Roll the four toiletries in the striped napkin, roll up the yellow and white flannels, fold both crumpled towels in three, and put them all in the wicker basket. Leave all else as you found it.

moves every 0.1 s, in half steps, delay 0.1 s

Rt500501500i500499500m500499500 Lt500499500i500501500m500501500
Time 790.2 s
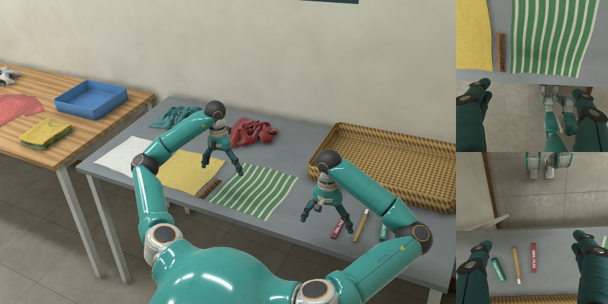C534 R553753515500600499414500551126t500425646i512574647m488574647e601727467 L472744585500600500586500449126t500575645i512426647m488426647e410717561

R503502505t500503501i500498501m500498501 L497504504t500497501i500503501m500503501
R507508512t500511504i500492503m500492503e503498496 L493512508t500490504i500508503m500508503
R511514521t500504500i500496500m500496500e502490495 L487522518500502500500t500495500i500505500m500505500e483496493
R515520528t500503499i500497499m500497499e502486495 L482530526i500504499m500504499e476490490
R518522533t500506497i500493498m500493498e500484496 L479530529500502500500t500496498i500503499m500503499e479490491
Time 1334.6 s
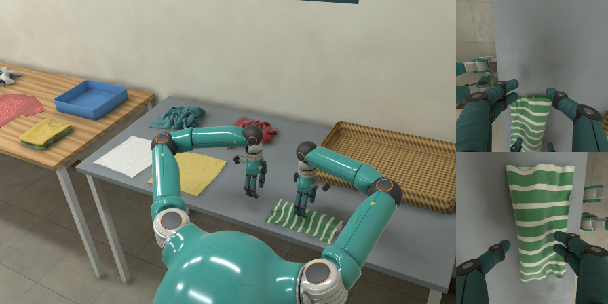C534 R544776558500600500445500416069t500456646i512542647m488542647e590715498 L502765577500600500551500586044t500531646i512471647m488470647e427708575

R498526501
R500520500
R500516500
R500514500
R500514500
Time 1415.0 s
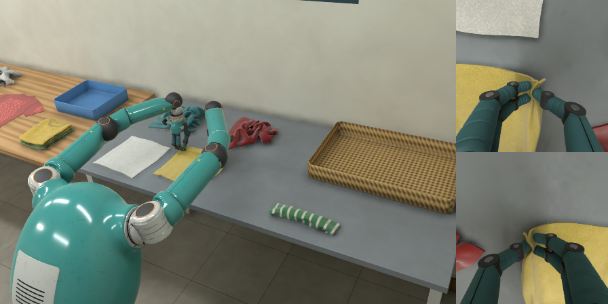C534 R466776650502600503449504414000t500491643i512509644m488508645e468721573 L424775676502600504551496586000t500509643i512491644m488491644e359720636

R493458488505498497500i500485494 L492456486505498497500
R491446484509500495500 L489446479509498495500
R490440481511500494500t500520489m500485493 L487440475511500494500
R489440479509500495500 L487440475509500495500
R489440479509500495500e515460474 L487440475508500493500
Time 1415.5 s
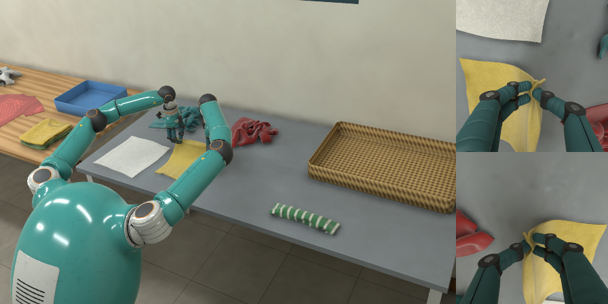C534 R463760646507599512450513414000t500491643i512508644m488507645e474714566 L421759670506599512550486586000t500509643i512491644m488491644e348711639

R490442481508500493500 L487440475508500493500t500481490
R489438483508500493500 L486438478509500495500
R490436485509500495500 L490434482509500495500
R494432489511500494500 L494432489509500495500i500514494m500514494
R497426495511500494500 L496428493511500494500
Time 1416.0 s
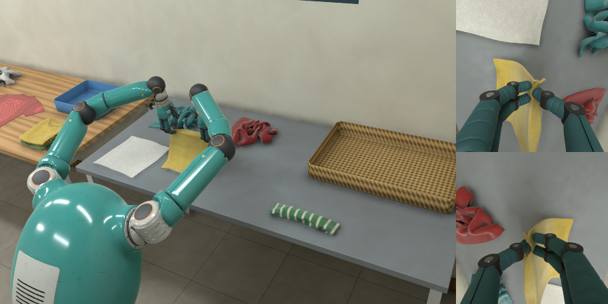C534 R461745642512597520451523416000t500491644i512508644m488507645e476705561 L419744666511597520549477584000t500509643i512492644m488491644e341702638

R498426496511500494500 L498426496511500494500
R499426498511500494500 L500426500511500494500
R502438504511500494500e489468492 L502438504509500495500t500480489
R505454509507500496500 L507452508507500496500
R509472516504500498500 L509470516505500497500
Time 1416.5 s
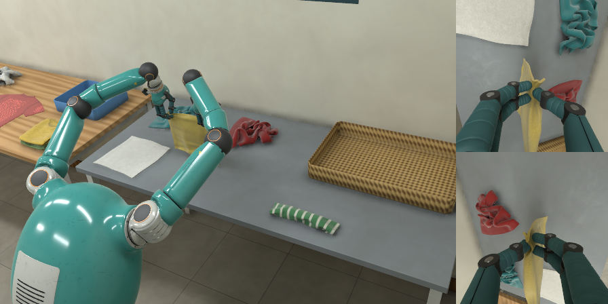C534 R461727643517594528452533418000t500490644i512508644m488507645e473697559 L419726667516595528548467582000t500509644i512492644m488492644e340694635

R510486519 L510486519m500514494
R511494517 L510496518
R508498514 L508498511
R504500507502500499500 L504498507
R501500502
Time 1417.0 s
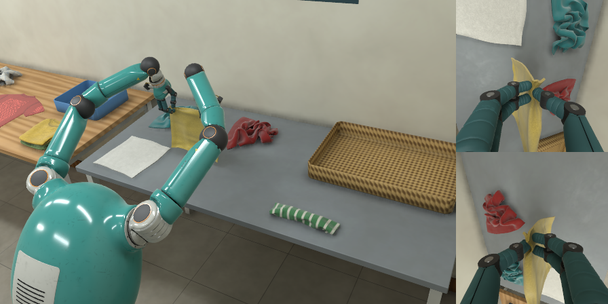C534 R464725647517594529452533419000t500490644i512508644m488507645e470697561 L421724670516594529547466581000t500509644i512492644m488492644e344694633

hold
hold
hold
hold
hold
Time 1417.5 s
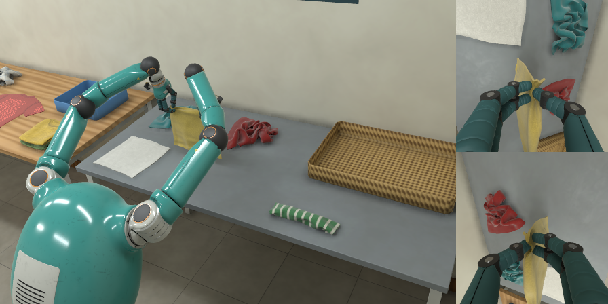C534 R464725647517594529452534419000t500490644i512508644m488507645e470697561 L421724670516594529547466581000t500509644i512492644m488492644e344694633

hold
hold
hold
hold
hold
